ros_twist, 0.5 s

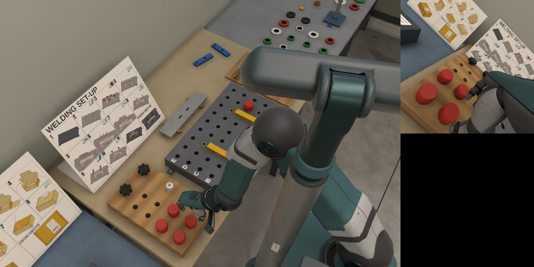R 90 442 923, 0 0 -100, 11 99 0, 33, tips 15 13 124, 15 80 126, 6 43 74. Base. Camera -366 183 2050, 53 27 -80, 45 -89 0

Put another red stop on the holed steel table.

twist: {linear: {x: -0.007, y: 0.001, z: -0.008}, angular: {x: 0.00, y: 0.00, z: 0.02}}
gripper: {position: 0.034}
thumb: {thumb_x: 0.000, thumb_y: 0.000, thumb_z: 0.000}
index: {index_x: 0.000, index_y: 0.000, index_z: 0.000}
middle: {middle_x: 0.000, middle_y: 0.000, middle_z: 0.000}
cmd_vel: {linear: {x: 0.000, y: 0.000}, angular: {z: 0.000}}
